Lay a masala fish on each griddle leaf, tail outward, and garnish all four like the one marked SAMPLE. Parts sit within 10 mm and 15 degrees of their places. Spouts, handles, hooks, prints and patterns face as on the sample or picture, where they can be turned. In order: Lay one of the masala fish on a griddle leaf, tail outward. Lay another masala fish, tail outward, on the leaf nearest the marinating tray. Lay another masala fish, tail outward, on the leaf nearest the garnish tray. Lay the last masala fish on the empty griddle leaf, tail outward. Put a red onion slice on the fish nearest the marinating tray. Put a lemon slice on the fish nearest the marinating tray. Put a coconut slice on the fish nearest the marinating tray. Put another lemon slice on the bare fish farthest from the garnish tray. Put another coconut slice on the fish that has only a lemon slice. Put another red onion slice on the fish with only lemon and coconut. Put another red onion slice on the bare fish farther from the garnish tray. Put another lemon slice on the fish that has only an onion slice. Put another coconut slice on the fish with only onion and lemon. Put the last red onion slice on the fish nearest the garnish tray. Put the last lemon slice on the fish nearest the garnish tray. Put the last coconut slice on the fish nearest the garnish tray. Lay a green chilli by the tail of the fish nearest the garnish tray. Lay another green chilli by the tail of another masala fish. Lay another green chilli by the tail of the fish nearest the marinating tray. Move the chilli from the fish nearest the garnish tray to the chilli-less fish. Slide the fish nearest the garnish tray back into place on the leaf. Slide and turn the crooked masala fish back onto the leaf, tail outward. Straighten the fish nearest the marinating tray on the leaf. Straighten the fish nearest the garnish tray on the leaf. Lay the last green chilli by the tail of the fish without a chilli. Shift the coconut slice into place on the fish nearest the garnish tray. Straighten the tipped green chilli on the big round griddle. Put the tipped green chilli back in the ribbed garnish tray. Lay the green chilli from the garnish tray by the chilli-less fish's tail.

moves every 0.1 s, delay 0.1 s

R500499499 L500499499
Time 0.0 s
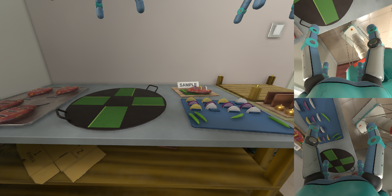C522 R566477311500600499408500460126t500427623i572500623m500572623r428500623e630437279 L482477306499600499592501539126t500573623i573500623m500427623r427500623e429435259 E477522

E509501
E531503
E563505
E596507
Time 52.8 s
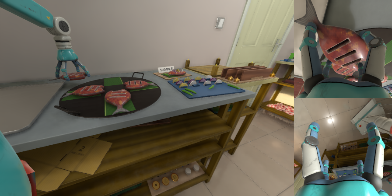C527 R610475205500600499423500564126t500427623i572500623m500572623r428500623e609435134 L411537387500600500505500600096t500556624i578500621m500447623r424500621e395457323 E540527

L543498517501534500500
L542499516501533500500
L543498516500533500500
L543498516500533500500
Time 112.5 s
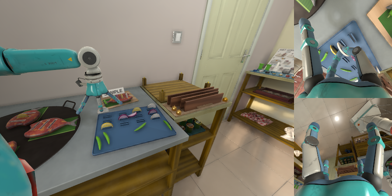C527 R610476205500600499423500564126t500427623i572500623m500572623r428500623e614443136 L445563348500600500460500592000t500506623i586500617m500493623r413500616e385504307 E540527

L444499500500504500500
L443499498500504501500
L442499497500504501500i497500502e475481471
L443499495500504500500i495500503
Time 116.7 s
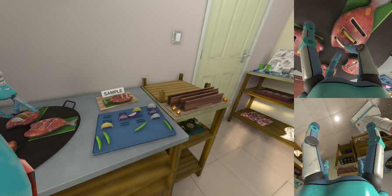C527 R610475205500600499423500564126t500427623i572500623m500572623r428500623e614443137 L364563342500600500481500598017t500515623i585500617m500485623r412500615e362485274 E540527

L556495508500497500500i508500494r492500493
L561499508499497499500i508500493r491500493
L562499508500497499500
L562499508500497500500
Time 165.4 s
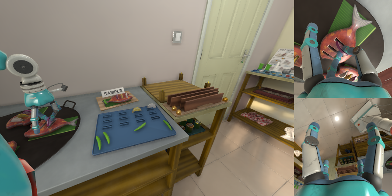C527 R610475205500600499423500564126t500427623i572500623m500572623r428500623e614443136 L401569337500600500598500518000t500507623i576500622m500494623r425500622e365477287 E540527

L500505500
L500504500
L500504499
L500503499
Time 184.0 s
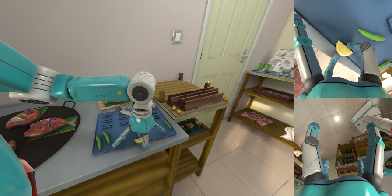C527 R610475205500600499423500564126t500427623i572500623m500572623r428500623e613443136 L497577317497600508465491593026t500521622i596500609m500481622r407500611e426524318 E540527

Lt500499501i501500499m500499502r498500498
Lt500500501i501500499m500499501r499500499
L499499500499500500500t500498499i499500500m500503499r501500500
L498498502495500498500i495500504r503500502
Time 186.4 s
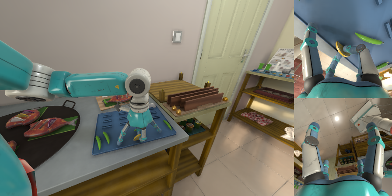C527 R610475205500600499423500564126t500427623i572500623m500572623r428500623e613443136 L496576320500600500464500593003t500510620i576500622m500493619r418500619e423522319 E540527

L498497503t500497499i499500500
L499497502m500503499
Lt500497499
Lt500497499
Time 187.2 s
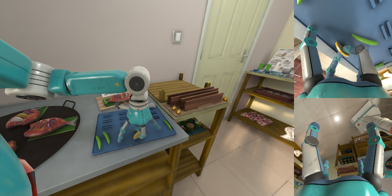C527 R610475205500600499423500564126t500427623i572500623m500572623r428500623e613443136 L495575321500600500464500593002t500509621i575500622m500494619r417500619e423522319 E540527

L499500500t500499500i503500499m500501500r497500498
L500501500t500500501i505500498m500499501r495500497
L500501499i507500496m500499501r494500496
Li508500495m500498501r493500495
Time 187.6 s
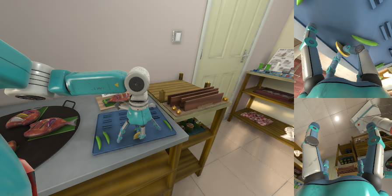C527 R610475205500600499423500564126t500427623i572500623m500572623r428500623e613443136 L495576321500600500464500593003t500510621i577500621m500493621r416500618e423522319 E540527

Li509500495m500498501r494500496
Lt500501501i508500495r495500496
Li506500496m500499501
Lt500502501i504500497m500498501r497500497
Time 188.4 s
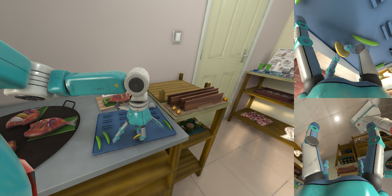C527 R610475205500600499423500564126t500427623i572500623m500572623r428500623e613443136 L496576321501600500464500593014t500514623i594500610m500487623r405500610e423522319 E540527

L499495500t500501500m500498500
L500496500
hold
hold
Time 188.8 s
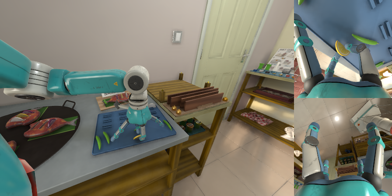C527 R610475205500600499423500564126t500427623i572500623m500572623r428500623e613443136 L495575321500600500464500593018t500516623i596500609m500484623r404500608e423522319 E540527

hold
L499498501t500498499m500502499
L498498503t500494498i499500501m500507497r501500501
Lt500499499i500500499m500502499r500500501
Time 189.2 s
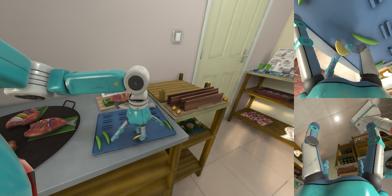C527 R610475205500600499423500564126t500427623i572500623m500572623r428500623e613443136 L495575321500600500464500593018t500515623i596500609m500484623r404500608e423522319 E540527

L499499501t500497499i499500501m500505498
Lt500501501i501500499m500499502
Lt500499500i501500499m500501500
Lt500496498i499500500m500505497r503500503
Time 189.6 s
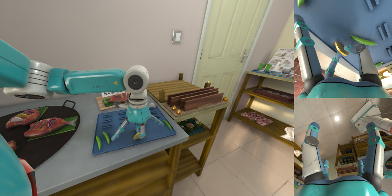C527 R610475205500600499423500564126t500427623i572500623m500572623r428500623e613443136 L495574322501600500464500593010t500512622i594500610m500489621r404500609e422521320 E540527

Lt500499500i502500498m500501500r500500499
Lt500497499i501500499m500505498r501500501
Lt500496498i499500501m500507497r504500503
Lt500503501i503500497m500497502r497500497
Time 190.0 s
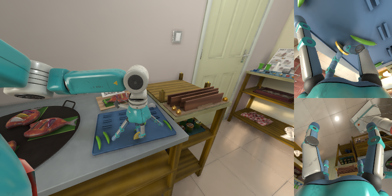C527 R610475205500600499423500564126t500427623i572500623m500572623r428500623e613443136 L495574322500600500464500593005t500510621i593500612m500491621r406500611e422521320 E540527

Lt500504502m500494503r497500497
Lt500505503i503500497m500493504
Lt500502502i502500498m500496502
Lt500501500m500499500
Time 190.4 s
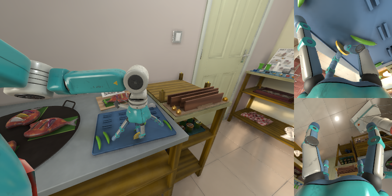C527 R610475205500600499423500564126t500427623i572500623m500572623r428500623e613443136 L495574322500600500464500593012t500513623i592500612m500488623r404500609e422521320 E540527

Lt500499500i504500496
hold
hold
hold
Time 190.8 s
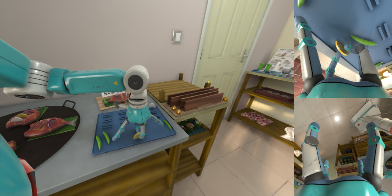C527 R610475205500600499423500564126t500427623i572500623m500572623r428500623e613443136 L495574322500600500464500593013t500513623i592500612m500487623r404500608e422521320 E540527

hold
L500499499t500494499m500504500
L500499498
Lm500504500
L500498499t500495500m500505500
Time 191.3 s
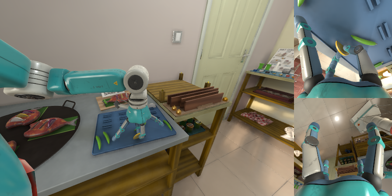C527 R610475205500600499423500564126t500427623i572500623m500572623r428500623e613443136 L495574322501600500464500593005t500508623i592500612m500490623r404500608e422521319 E540527

L500490500m500505500
L499481500t500499499m500502498
L491474501500504501500t500496497i503500497m500508495r502500502
L480472502500509501500t500493494i501500500m500512492r505500504
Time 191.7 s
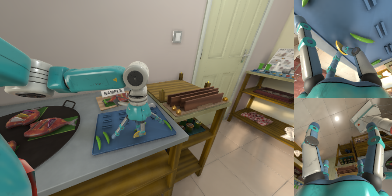C527 R610475205500600499423500564126t500427623i572500623m500572623r428500623e613443136 L494569322500600500465500594002t500507624i592500612m500491623r404500608e421518321 E540527

L464480504500517500500t500492495i497500502m500512493
L450491505500524500500t500492495i496500503r505500504
L444496506500527500500i495500504r505500504
L443498507500528500500i494500504r505500504
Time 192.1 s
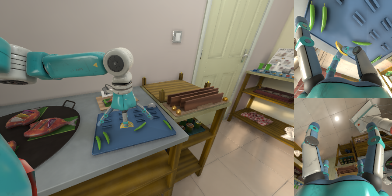C527 R610475205500600499423500564126t500427623i572500623m500572623r428500623e613443136 L480563324500600500488500599000t500506622i590500614m500492622r408500612e408509322 E540527

L444499507500528501500r506500504
L444499507500528501500r506500504
L444498507500528500500i496500502r506500504
L444498507500528500500i496500502r506500503
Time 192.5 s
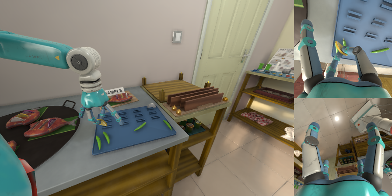C527 R610475205500600499423500564126t500427623i572500623m500572623r428500623e613443136 L455563327500600500530500595000t500506622i584500618m500492622r414500616e387488315 E540527

L444499508500528501500i496500502r506500503
L444499508500528501500i496500502r505500503
L444498508500528500500i496500502r505500502
L445498507499528500500
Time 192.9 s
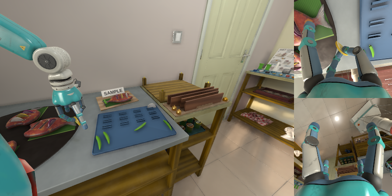C527 R610475205500600499423500564126t500427623i572500623m500572623r428500623e613443136 L430563330500600500567500575000t500506622i580500620m500492622r421500620e383458311 E540527

L449498507500526500500
L453499507501524500500i498500501
L457500506500523500500
L461502506500521500500
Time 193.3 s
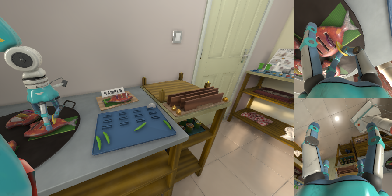C527 R610475205500600499423500564126t500427623i572500623m500572623r428500623e613443136 L407563333500600500590500544000t500506622i577500621m500492622r425500622e390442311 E540527

L470506504500517500500
L482509502500512500500
L491507500500507500500
L497503499
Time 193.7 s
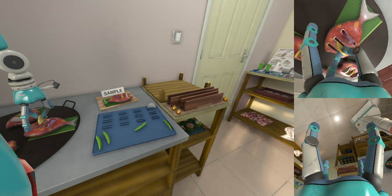C527 R610475205500600499423500564126t500427623i572500623m500572623r428500623e613443136 L394565335500600500598500520000t500506622i576500622m500492622r425500622e388444310 E540527

hold
hold
hold
hold
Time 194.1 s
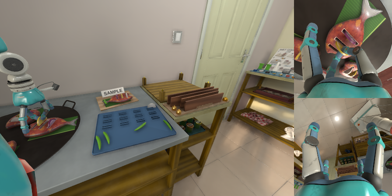C527 R610475205500600499423500564126t500427623i572500623m500572623r428500623e613443136 L393566335500600500598500518000t500506622i576500622m500492622r425500622e387445310 E540527

L500498500
hold
L500498500
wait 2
L500499500
L500501500
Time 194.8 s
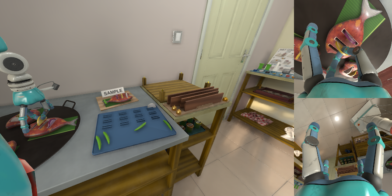C527 R610475205500600499423500564126t500427623i572500623m500572623r428500623e613443136 L394566335500600500598500518000t500506622i576500622m500492622r425500622e387444310 E540527

L500503500
L500504500
L500504500
L500504500
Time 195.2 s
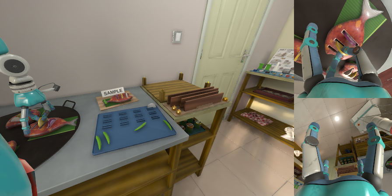C527 R610475205500600499423500564126t500427623i572500623m500572623r428500623e613443136 L394568335500600500598500518000t500506622i576500622m500492622r425500622e386447310 E540527

L499505500
L499505500
L500504500
L500504500
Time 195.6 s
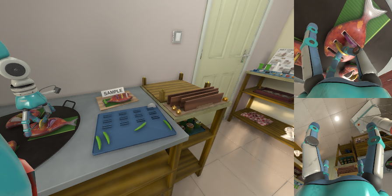C527 R610475205500600499423500564126t500427623i572500623m500572623r428500623e613443136 L394570335500600500598500518000t500506622i576500622m500492622r425500622e385449310 E540527

hold
hold
L500499500
hold
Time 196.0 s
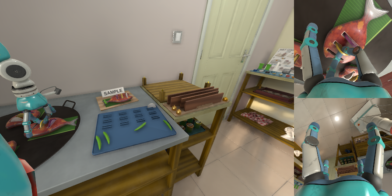C527 R610475205500600499423500564126t500427623i572500623m500572623r428500623e613443136 L394572335500600500598500518000t500506622i576500622m500492622r425500622e384450310 E540527

hold
L500498500t500493497m500508496
Lt500498499m500503499
L500497499t500501500m500499500
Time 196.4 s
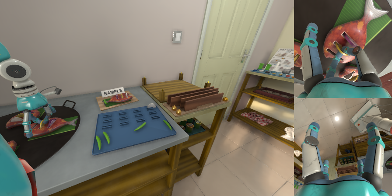C527 R610475205500600499423500564126t500427623i572500623m500572623r428500623e613443136 L394571335500600500598500518001t500506623i576500622m500492623r425500622e384450310 E540527

L500496499t500502500m500498500
L500488500t500503499m500497499
L503480501500499500500t500504500m500496500
L517479506500494500500t500507500i510500495m500494500r491500495
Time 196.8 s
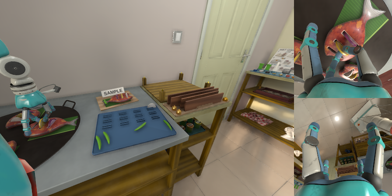C527 R610475205500600499423500564126t500427623i572500623m500572623r428500623e613443136 L394568335500600500598500518006t500509622i576500622m500490622r425500622e386448310 E540527

L533483511499487500500i513500493m500495501r488500494
L548490516499481500500r485500491
L557497520500477500500t500502501i507500495r489500493
L559499523501476500500i505500496m500499500r492500494
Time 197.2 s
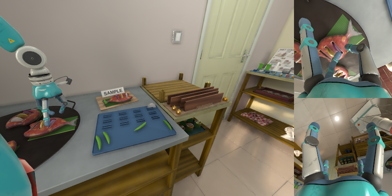C527 R610475205500600499423500564126t500427623i572500623m500572623r428500623e613443136 L414562342500600499590501543017t500515623i588500615m500485623r411500614e385450311 E540527

L559498523501475499500r494500496
L560498522500475499500i504500497m500499500r496500497e502567514
L561499522500475500500r497500497
L561499522500476500500
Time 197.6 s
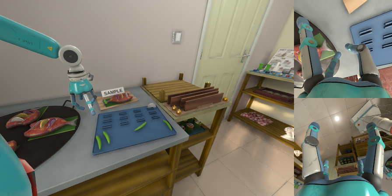C527 R610475205500600499423500564126t500427623i572500623m500572623r428500623e613443136 L441562353500600500568500573019t500516624i591500613m500484623r406500610e386479316 E540527

L561499521500476500500i503500497r497500497
L561499521500476500500i503500497r497500497
L561499521500476500500i503500497
L561499521500476500500i502500498r497500497
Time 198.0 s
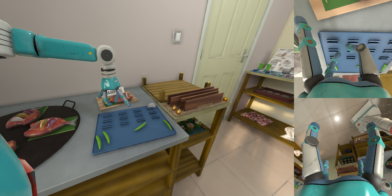C527 R610475205500600499423500564126t500427623i572500623m500572623r428500623e613443136 L465562361500600500542500591019t500516624i591500613m500484623r407500611e400494324 E540527

L561499521500476500500
L560499521500476499500
L559499521501477499500
L550502518501480500500i504500497
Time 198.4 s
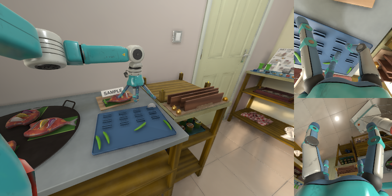C527 R610475205500600499423500564126t500427623i572500623m500572623r428500623e613443136 L496562372500600499502501600019t500516624i590500614m500484623r407500611e435503333 E540527

L539506514500484500500
L523509509501489500500
L510510503501493500500i503500497
L502506501i503500497
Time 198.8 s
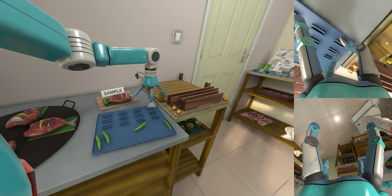C527 R610475205500600499423500564126t500427623i572500623m500572623r428500623e613443136 L507566376499600500484500599019t500516624i593500611m500484623r407500611e451504332 E540527

Li503500497
Li502500498
hold
L499500499t500495499i504500497m500504500r497500497
L499507499t500494499
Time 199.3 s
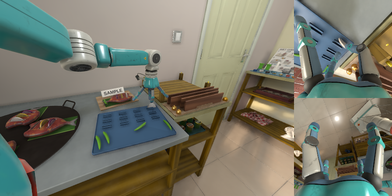C527 R610475205500600499423500564126t500427623i572500623m500572623r428500623e613443136 L508567376500600500483500599019t500516624i592500612m500484623r407500611e451504332 E540527

L499515499t500494500m500505500
L499516500t500495500m500505500
L499513500t500496500m500505500
L500507499t500495500m500505500
